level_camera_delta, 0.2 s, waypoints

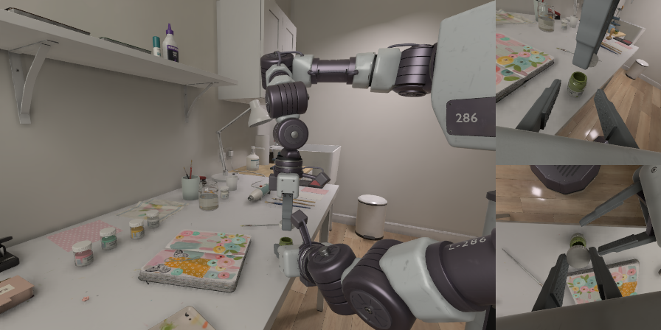R 97 255 557, 0 100 0, -18 0 -98, 37. L 103 294 522, -13 33 94, 99 0 14, 60. Camera 339, 0 18 98, 100 0 0

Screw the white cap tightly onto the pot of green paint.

R500525501500500500463 L497514521500500500500
